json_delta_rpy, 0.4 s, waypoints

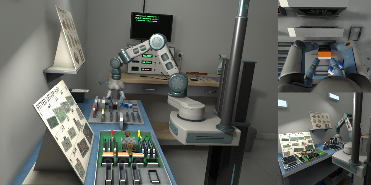R 470 -296 48, -1 -1 -100, -71 -70 1, 57, tips 0 -38 157, 38 0 157, 0 38 158, -38 0 158. Base. Camera 513 1277 486, -12 -97 -22, -99 11 7

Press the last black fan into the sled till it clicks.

{"arm": {"position": {"x": 0.5, "y": 0.2, "z": -0.2}, "rotation": {"roll": 0.0, "pitch": -0.1, "yaw": 0.0}, "grip": 0.29, "thumb": {"thumb_x": 0.0, "thumb_y": 5.0, "thumb_z": 0.0}, "index": {"index_x": -4.0, "index_y": 0.0, "index_z": 0.0}, "middle": {"middle_x": 0.0, "middle_y": -6.0, "middle_z": 0.0}, "ring": {"ring_x": 5.0, "ring_y": 0.0, "ring_z": 0.0}}}
